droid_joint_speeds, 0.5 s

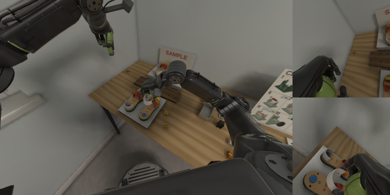R joints 56 41 -48 123 62 -84 21, 432 -94 137, 1 0 -100, 70 71 0, 30, tips 15 15 124, 15 76 125, 6 45 63, -10 43 56, -22 41 51. L joints 107 19 -77 80 70 -92 58, 571 46 331, 0 0 -100, -100 0 0, 16, tips 17 -25 106, 17 -69 107, 6 -44 74, -10 -40 66, -21 -39 59. Torso joints 369. Base. Head -11 49. Camera 100 -16 535, 64 -13 -75, -20 -98 0

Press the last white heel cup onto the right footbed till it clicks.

[-0.25, -0.05, -0.20, 0.15, -0.38, 0.12, 0.15, 0.84, 0.000, 0.000, 0.000, 0.000, 0.000, 0.000, 0.000, 0.000, 0.000, 0.000, 0.000, 0.000, 0.000, 0.000, 0.000, 0.00, 0.00, 0.00, 0.00, 0.00, 0.00, 0.00, 0.83, 0.000, 0.000, 0.000, 0.000, 0.000, 0.000, 0.000, 0.000, 0.000, 0.000, 0.000, 0.000, 0.000, 0.000, 0.000, 0.000, 0.000, 0.000, 0.000, 0.00, 0.00]
